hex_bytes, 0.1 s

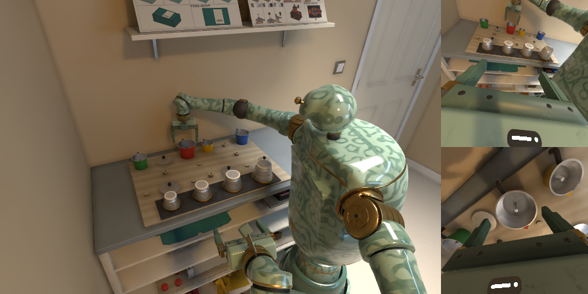R -182 665 1127, 0 100 0, 100 0 9, 108. L 49 547 454, -24 32 92, 97 -2 26, 110. Base. Camera 1637, 0 53 85, 100 0 0

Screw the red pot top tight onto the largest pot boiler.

80781381A80080080003C800800800800800800000800800800
